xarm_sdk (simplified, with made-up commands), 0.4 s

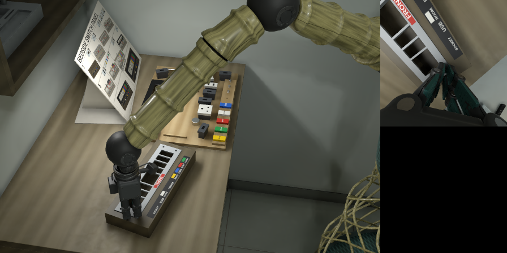R 896 -183 845, 0 1 -100, 12 99 1, 7. Base. Camera 1052 649 1868, -28 -70 -65, -93 36 0
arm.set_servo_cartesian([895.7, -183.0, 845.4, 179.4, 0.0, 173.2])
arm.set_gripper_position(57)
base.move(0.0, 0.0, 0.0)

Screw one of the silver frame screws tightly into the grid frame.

arm.set_servo_cartesian([892.8, -189.2, 843.1, 179.9, -0.1, 122.7])
arm.set_gripper_position(0)
